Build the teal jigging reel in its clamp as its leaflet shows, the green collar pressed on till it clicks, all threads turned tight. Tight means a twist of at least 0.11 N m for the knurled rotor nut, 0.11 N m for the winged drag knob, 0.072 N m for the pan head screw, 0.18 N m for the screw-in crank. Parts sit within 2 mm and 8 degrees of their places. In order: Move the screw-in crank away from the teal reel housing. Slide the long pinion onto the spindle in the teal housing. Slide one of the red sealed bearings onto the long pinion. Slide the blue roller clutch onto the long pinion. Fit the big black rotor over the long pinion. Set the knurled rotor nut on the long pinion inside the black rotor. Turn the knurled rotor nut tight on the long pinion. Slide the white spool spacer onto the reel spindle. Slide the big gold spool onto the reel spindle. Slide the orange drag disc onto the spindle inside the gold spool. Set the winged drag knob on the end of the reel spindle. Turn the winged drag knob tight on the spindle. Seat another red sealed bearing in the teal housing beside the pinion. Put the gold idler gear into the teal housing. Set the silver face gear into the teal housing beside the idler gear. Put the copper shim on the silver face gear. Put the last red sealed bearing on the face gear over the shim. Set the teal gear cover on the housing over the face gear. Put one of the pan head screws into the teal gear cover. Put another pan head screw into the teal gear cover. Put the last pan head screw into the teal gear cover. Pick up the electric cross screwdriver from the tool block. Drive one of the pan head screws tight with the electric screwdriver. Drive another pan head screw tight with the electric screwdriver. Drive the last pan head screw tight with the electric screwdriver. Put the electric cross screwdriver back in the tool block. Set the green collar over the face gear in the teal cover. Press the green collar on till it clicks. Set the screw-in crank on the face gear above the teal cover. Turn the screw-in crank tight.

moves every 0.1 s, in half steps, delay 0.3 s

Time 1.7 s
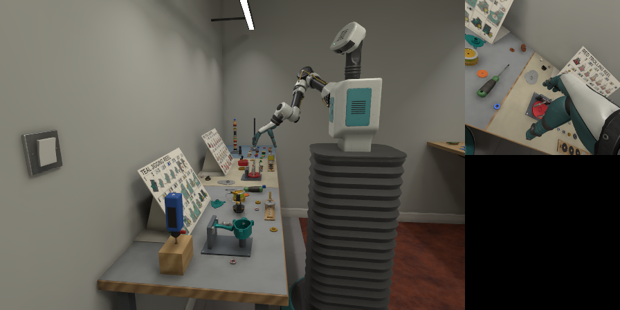C512 R538569621500600499401500516096t515488623i521606624m504606625r487607622l472604602e602471662

B500561550
B500565554
B500568556
B499569557
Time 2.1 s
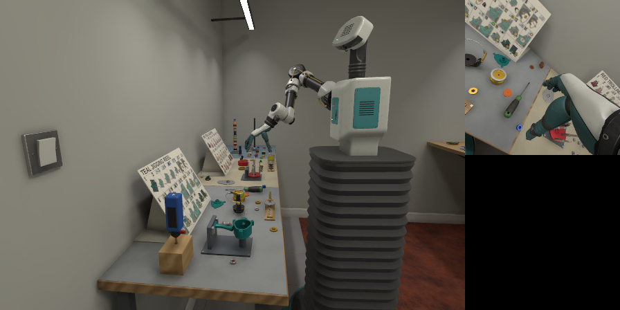C512 R525569586501600500400501503096t515488623i521606624m504606625r487607622l472604602e584472635

B499567556
B500566555
B500563552
B500558547
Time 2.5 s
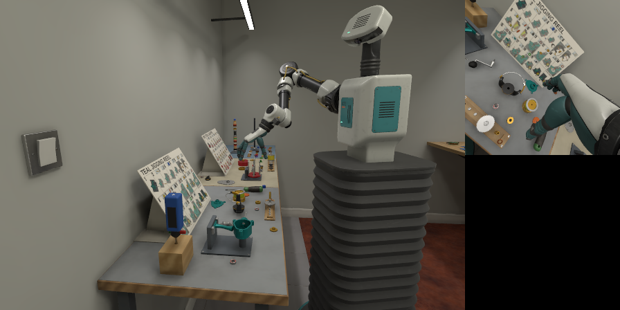C512 R516569540501600500401501486096t515488623i521606624m504606625r487607622l472604602e566472599

B500552543
B500544537
B500535530
B501526522
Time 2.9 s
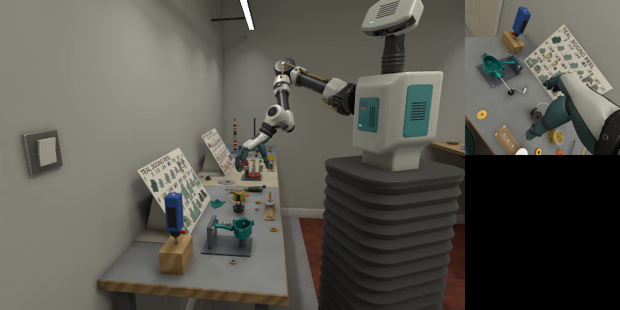C512 R516569498501600500404501471096t515488623i521606624m504606625r487607622l472604602e557473566

B501517514
B500507506
hold
hold
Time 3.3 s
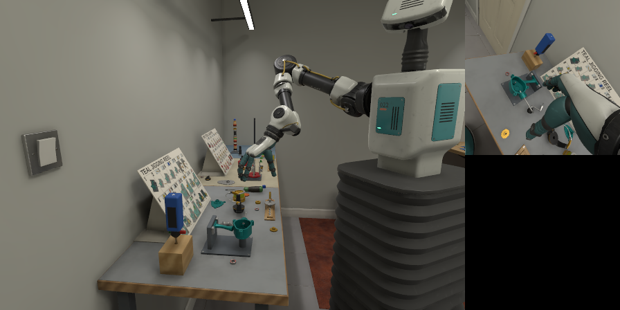C512 R518569475501600500407501464096t515488623i521606624m504606625r487607622l472604602e553473549

hold
hold
hold
hold
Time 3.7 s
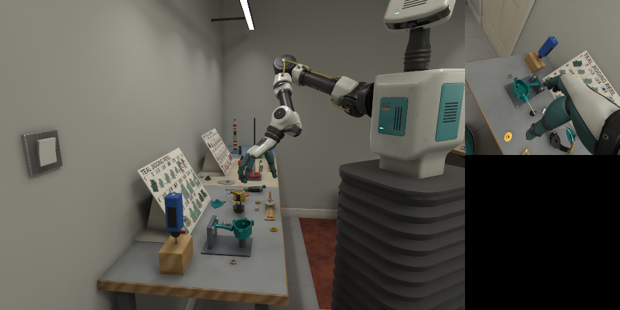C512 R518569475501600500407501463096t515488623i521606624m504606625r487607622l472604602e553473548

hold
hold
hold
hold
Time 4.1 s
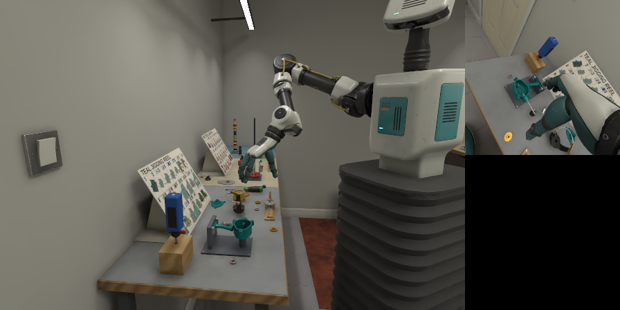C512 R518569474501600500407501463096t515488623i521606624m504606625r487607622l472604602e553473548

R499496498
R496494498500500503500
R491492502498500504500
R488492504499500506500
